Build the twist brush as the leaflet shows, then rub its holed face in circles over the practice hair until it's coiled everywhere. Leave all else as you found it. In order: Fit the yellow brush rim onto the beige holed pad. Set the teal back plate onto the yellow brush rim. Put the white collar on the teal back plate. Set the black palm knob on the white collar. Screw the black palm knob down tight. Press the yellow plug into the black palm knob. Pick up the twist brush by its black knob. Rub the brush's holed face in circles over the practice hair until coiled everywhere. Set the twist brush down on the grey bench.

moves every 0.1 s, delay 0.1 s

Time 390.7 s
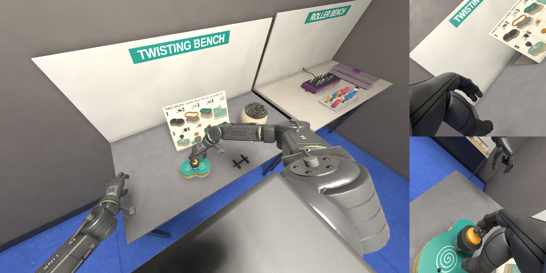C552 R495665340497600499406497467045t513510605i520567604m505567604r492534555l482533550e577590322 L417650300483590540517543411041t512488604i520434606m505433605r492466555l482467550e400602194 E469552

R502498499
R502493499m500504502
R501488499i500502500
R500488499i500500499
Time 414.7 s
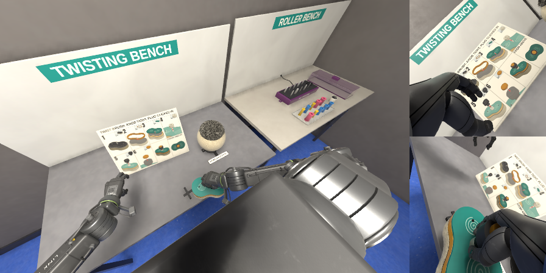C552 R509667303500600500410500543021t513530602i518564605m503563604r489567602l477570592e600594297 L417650299483590540517543411041t512488604i520434606m505433605r492466555l482467550e400602194 E469552

B500489500
Rr500501500 B500489500
B500489500
B500490499
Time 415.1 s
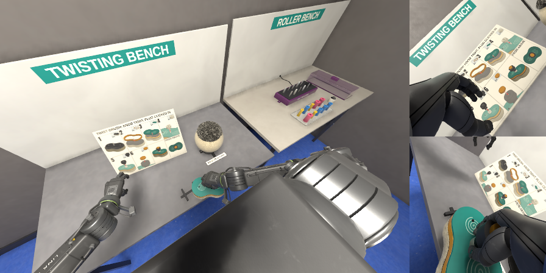C552 R510667303500600500410500543021t513530602i518564605m503563604r489567602l477570592e601594297 L417650299483590540517543411041t512488604i520434606m505433605r492466555l482467550e401602193 E469552

B500490499
Ri499494500r500499500 B500491500
B500491500
B500493500
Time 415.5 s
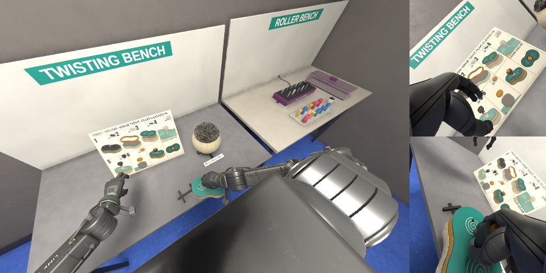C552 R509667303500600500410500543021t513530602i518564605m503563604r489567602l477570592e600594297 L417650299483590540517543411041t512488604i520434606m505433605r492466555l482467550e400602193 E469552

B500494500
Rr500502500 B500496500
B500497500
hold
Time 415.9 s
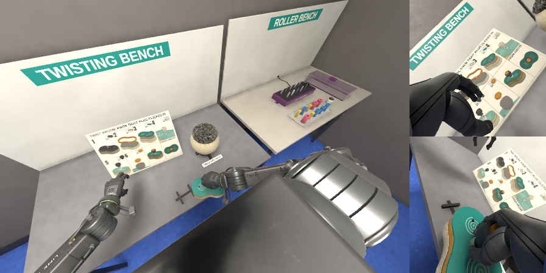C552 R509667303500600500410500543021t513530602i518564605m503563604r489567602l477570592e600594296 L417650299483590540517543411041t512488604i520434606m505433605r492466555l482467550e400602193 E469552

Rr500497500 B500499500
Rr500495499 B500498500
Rr500497500 B500496500
Rr500503500 B500494500
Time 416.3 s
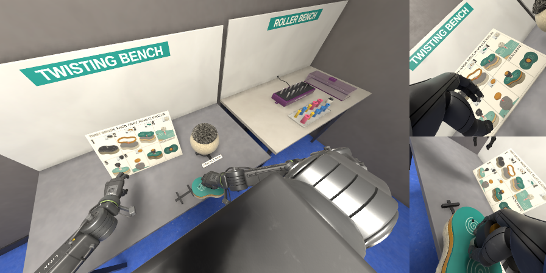C552 R510667303500600500410500543021t513530602i518564605m503563604r489564602l477570592e601594297 L417650299483590540517543411041t512488604i520434606m505433605r492466555l482467550e400602194 E469552

B500493500
B500491500
Rr500498500 B500490500
Rr500495500 B500490499
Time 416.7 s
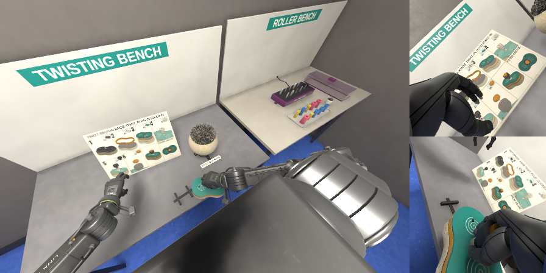C552 R510667303500600500410500543021t513530602i518564605m503563604r489568602l477570592e601594297 L417650299483590540517543411041t512488604i520434606m505433605r492466555l482467550e401602194 E469552

B500490499
Rr500502500 B500489500
B500489500
B499490500
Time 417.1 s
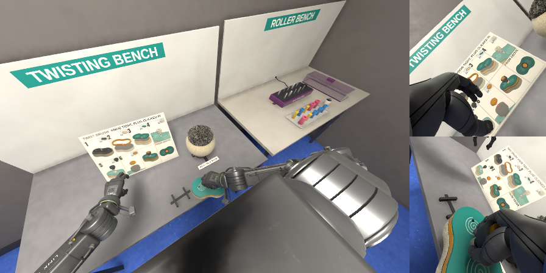C552 R510667303500600500410500543021t513530602i518564605m503563604r489565602l477570592e601594297 L417650299483590540517543411041t512488604i520434606m505433605r492466555l482467550e401602194 E469552

B499490500
Rr500498500 B500491500
B500492500
B500494499
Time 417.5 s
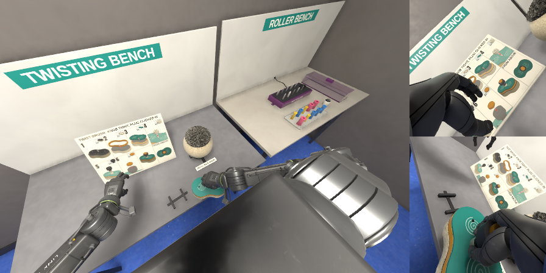C552 R509667303500600500410500543021t513530602i518564605m503563604r489567602l477570592e600594297 L417650299483590540517543411041t512488604i520434606m505433605r492466555l482467550e400602194 E469552

Rr500502500 B500495500
B500497500
hold
Rr500498500 B500498500
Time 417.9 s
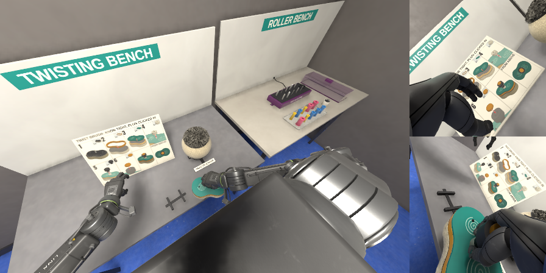C552 R509667303500600500410500543021t513530602i518564605m503563604r489568602l477570592e600594296 L417650299483590540517543411041t512488604i520434606m505433605r492466555l482467550e400602193 E469552

Rr500496500 B500496500
B500493500
Rr500502500 B500490499
B500487499
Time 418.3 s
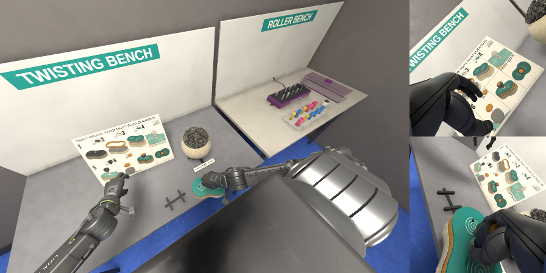C552 R510667303500600500410500543021t513530602i518564605m503563604r489564602l477570592e601594297 L417650299483590540517543411041t512488604i520434606m505433605r492466555l482467550e401602194 E469552

B500484500
B500483500
Rr500497500 B500483500
B500484499
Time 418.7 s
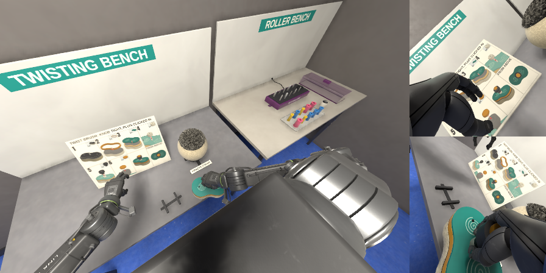C552 R509667303500600500410500543021t513530602i518564605m503563604r489568602l477570592e601594297 L417650299483590540517543411041t512488604i520434606m505433605r492466555l482467550e401602194 E469552

B500485500
Rr500503500 B500488500
B500490500
B500493499
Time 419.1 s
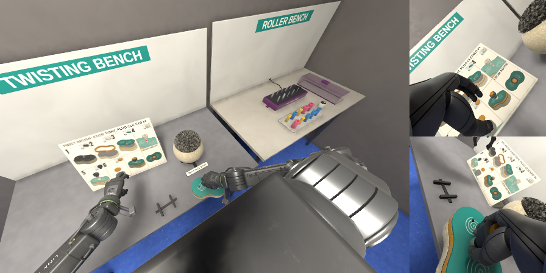C552 R509667303500600500410500543021t513530602i518564605m503563604r489566602l477570592e600594296 L417650299483590540517543411041t512488604i520434606m505433605r492466555l482467550e400602193 E469552

Rr500498500
Rr500495500
hold
Rr500502500
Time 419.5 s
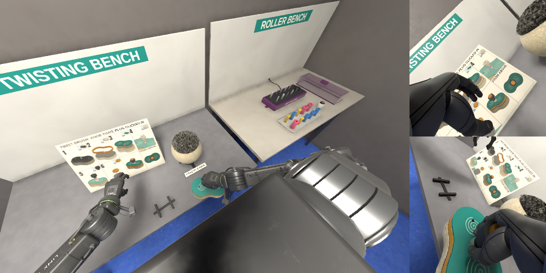C552 R509667303500600500410500543021t513530602i518564605m503563604r489565602l477570592e600594296 L417650299483590540517543411041t512488604i520434606m505433605r492466555l482467550e400602193 E469552

hold
hold
R500486501502500501500
R498472503504501503500r500497500
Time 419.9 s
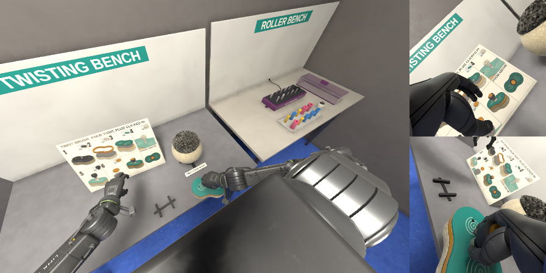C552 R509667303500600500410500543021t513530602i518564605m503563604r489568602l477570592e600594296 L417650299483590540517543411041t512488604i520434606m505433605r492466555l482467550e400602193 E469552

R494457510507501504500
R490448516508501505500
R485445524509501506500r500503500
R482444530510501507500
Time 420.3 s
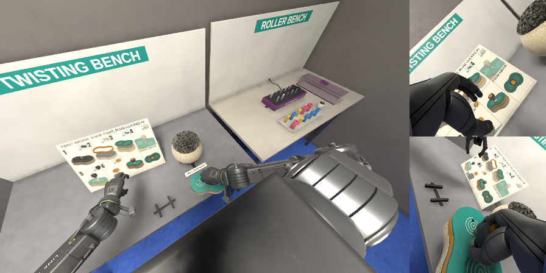C552 R507654307496600507410493544021t513530602i518564605m503563604r489565602l477570592e602589299 L417650299483590540517543411041t512488604i520434606m505433605r492466555l482467550e400602193 E469552

R479447535510502507500
R477450538511502507500r500498500
R475454541511502507500r500495499
R473457543511501507500
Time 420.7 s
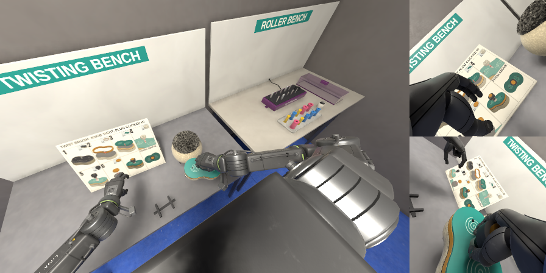C552 R500638318489598517412482544021t513530602i518564605m503563604r489567602l477570592e600587304 L417650299483590540517543411041t512488604i520434606m505433605r492466555l482467550e400602193 E469552

R472461545510501507500r500502500
R472467546510501507500
R475479541509501506500
R479492534508501505500e482512509
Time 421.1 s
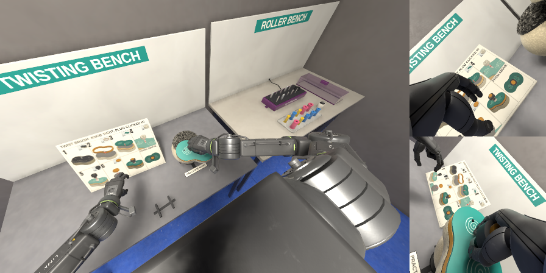C552 R490626334481594529414470542021t513530602i518564605m503563604r489568602l477570592e594590309 L417650299483590540517543411041t512488604i520434606m505433605r492466555l482467550e400602193 E469552

R487499522r500497500e487509505
R493501511e493506502
Re497502501
R500499500501500501500r500503500
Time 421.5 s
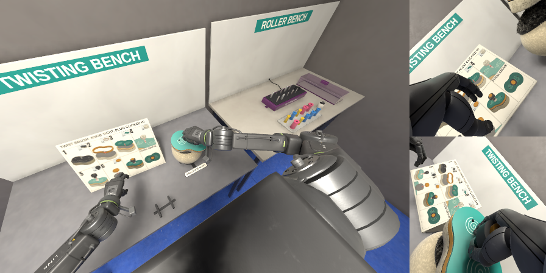C552 R487626340479592533416466541021t513530602i518564605m503563604r489565602l477570592e591592310 L417650299483590540517543411041t512488604i520434606m505433605r492466555l482467550e400602193 E469552

hold
hold
Rr500498500
R500500499r500495500
